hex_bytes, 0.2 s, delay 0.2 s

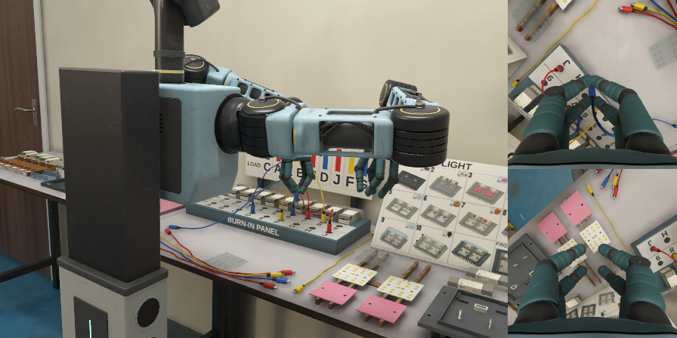R 284 271 1047, -20 98 -7, -34 0 94, 16, tips 19 -16 131, 19 16 131, -19 16 131, -19 -16 131. L 134 330 1254, 9 98 -17, -96 4 -26, 0, tips 19 3 131, 19 -6 132, -19 -8 131, -19 8 132. Base. Camera 504, 1 22 98, 100 -3 0

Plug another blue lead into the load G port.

8027FB800800800800DBF8008008008008008008008008008008008007857A08F37F572384BFFF800800800800800800800800800800800800800800800
